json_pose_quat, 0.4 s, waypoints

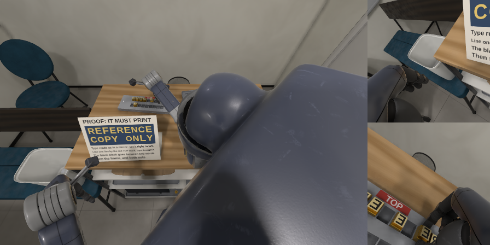R 466 -531 36, 0 5 -100, 38 -93 -4, 10, tips 16 28 125, 16 61 126, 6 44 68, -10 41 60, -21 41 54. L 428 3 97, 0 0 -100, -100 0 0, 96, tips 15 12 123, 21 -106 124, 4 -106 125, -13 -107 122, -28 -104 102. Base. Head -62 54. Camera 67 -66 639, 27 -52 -81, -88 -47 0
{"right": {"position": [0.466, -0.531, 0.036], "rotation": [0.024, -0.981, -0.192, -0.006], "gripper": 0.010, "thumb": [0.016, 0.028, 0.125], "index": [0.016, 0.061, 0.126], "middle": [0.006, 0.044, 0.068], "ring": [-0.010, 0.041, 0.060], "little": [-0.021, 0.041, 0.054]}, "left": {"position": [0.428, 0.003, 0.097], "rotation": [0.000, 0.707, -0.707, -0.001], "gripper": 0.096, "thumb": [0.015, 0.012, 0.123], "index": [0.021, -0.106, 0.124], "middle": [0.004, -0.106, 0.125], "ring": [-0.013, -0.107, 0.122], "little": [-0.028, -0.104, 0.102]}, "base": [0.000, 0.000, 0.000], "head": [-1.083, 0.943]}

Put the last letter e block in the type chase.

{"right": {"position": [0.466, -0.531, 0.035], "rotation": [0.025, -0.981, -0.192, -0.006], "gripper": 0.008}, "left": {"rotation": [0.001, 0.707, -0.707, -0.002]}, "head": [-1.081, 0.942]}
